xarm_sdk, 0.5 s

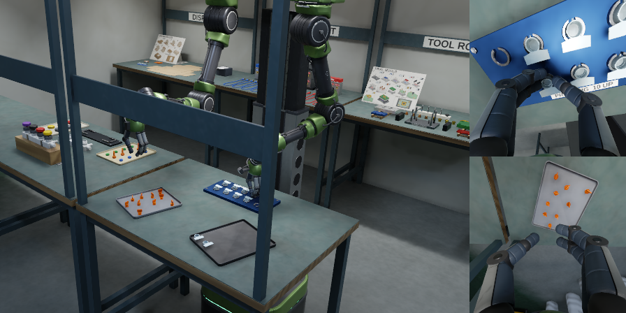R 563 -260 1048, 0 0 -100, -10 100 0, 26, tips 0 -22 145, 12 21 147, -12 21 147. L 223 100 856, 4 4 -100, -42 -91 -6, 11, tips 0 15 146, 12 -10 146, -12 -16 147. Base. Camera 1707 1076 1727, -75 -55 -37, -60 80 4
right.set_servo_cartesian([563.3, -259.9, 1048.4, 179.9, -0.2, -174.4])
right.set_gripper_position(173)
right.move_thumb(0.0, -22.1, 145.2)
right.move_index(11.5, 20.7, 146.8)
right.move_middle(-11.5, 20.7, 146.8)
left.set_servo_cartesian([222.9, 100.0, 855.7, -176.7, -1.2, -24.7])
left.set_gripper_position(72)
left.move_thumb(0.0, 15.0, 145.9)
left.move_index(11.5, -10.1, 145.7)
left.move_middle(-11.5, -15.6, 146.8)
base.move(0.0, 0.0, 0.0)

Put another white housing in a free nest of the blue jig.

right.set_servo_cartesian([563.1, -260.1, 1048.5, 179.9, -0.2, -174.4])
right.set_gripper_position(177)
right.move_thumb(0.0, -22.3, 145.2)
right.move_index(11.5, 21.1, 146.9)
right.move_middle(-11.5, 21.1, 146.9)
left.set_servo_cartesian([222.8, 100.2, 855.3, -176.8, -1.2, -24.7])
left.set_gripper_position(108)
left.move_thumb(0.0, 18.5, 146.1)
left.move_index(11.5, -13.6, 145.7)
left.move_middle(-11.5, -19.3, 146.9)
base.move(0.1, 0.0, 0.0)
